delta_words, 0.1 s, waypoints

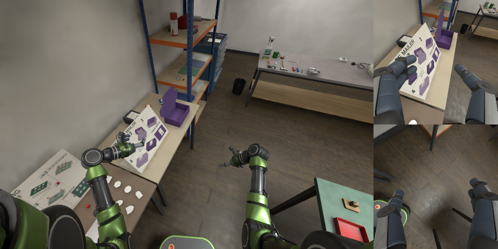R 278 822 451, -4 85 52, 84 -25 48, 126, tips 0 -75 146, 12 74 147, -12 74 147. L -278 630 465, 13 50 86, 99 0 -15, 75, tips 0 47 146, 12 -46 147, -12 -46 147. Base. Head 4 48. Camera 1001, 0 74 67, 100 0 0

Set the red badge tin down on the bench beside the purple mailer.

R right 0 tipaway 0 L left 1 away 1 tipnear 1 open 1t500500500i500500500m500500500 B548475490
